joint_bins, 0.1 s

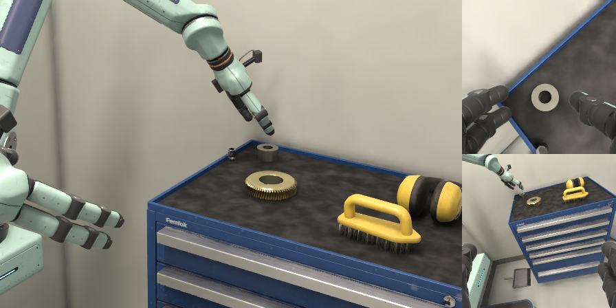R joints 2 16 0 97 17 92 -28, 536 -89 1238, -4 89 -45, 96 -10 -28, 152, tips 0 -92 177, 15 90 178, -15 90 178. L joints 114 9 64 104 -55 30 108, 375 796 1062, 30 48 -82, 76 -64 -9, 76, tips 0 50 177, 15 -48 178, -15 -48 178. Torso joints 503. Camera 1158 -756 1636, -45 82 -36, 87 49 3

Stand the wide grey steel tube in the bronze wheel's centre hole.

128 128 128 128 128 128 128 255 128 128 128 128 128 128 128 128 128 118 133 121 125 117 133 134 127 128 128 128 128 128 128 128 128 128 128
